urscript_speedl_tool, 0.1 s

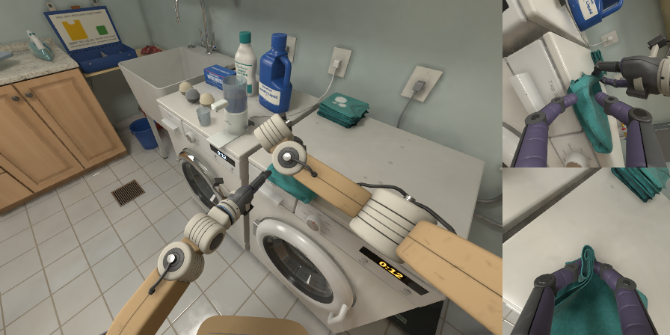R 137 438 494, 37 73 57, 93 -30 -21, 1, tips 0 -8 147, 0 10 148. L 39 446 387, 59 15 80, 36 -93 -10, 24, tips 0 21 146, 0 -20 146. Base. Head 3 46. Camera 478, 0 72 69, 100 0 0

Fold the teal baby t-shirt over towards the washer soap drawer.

speedl(in_tool([-0.006, -0.013, 0.003, 0.00, 0.00, 0.00]), a=5) # right
rq_move(214) # right
set_thumb([0.000, -0.103, 0.009]) # right
set_index([0.000, 0.130, 0.019]) # right
speedl(in_tool([0.004, -0.006, -0.095, 0.00, 0.00, 0.00]), a=5) # left
rq_move(206) # left
set_thumb([0.000, 0.000, 0.000]) # left
set_index([0.000, 0.000, 0.000]) # left
set_base([0.000, 0.000, 0.00])
set_head([0.00, 0.00])
